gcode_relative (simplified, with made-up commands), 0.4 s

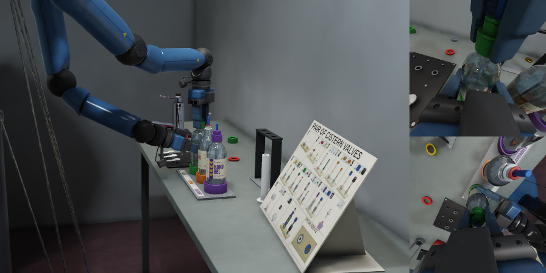R 575 115 1006, 0 0 -100, -73 -68 0, 32. L 580 116 915, 93 12 -35, 13 -99 1, 66. Base. Camera 110 -1653 1383, 26 94 -23, 97 -26 2

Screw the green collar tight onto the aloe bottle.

T1 G91 G1 X0.1 Y0.3 Z0.0 A0.3 B0.0 C-0.4 S46.4
T2 G91 G1 X0.0 Y0.1 Z0.0 A-0.2 B-0.1 C-0.3 S83.6
